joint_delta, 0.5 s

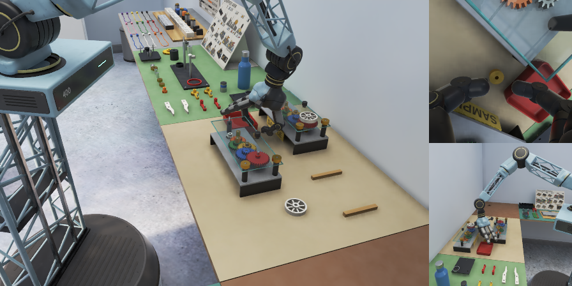R joints 3 62 37 96 -35 47 -109, 636 283 40, -23 5 -97, -90 38 23, 31, tips 0 -28 158, 30 124 157, 0 26 160, -30 124 157. Torso joints 557. Base. Camera 669 -787 666, -14 83 -54, 99 17 0

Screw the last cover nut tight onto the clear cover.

R498508496496497497499499t500500500i500499500m500500500r500500500 B500500500
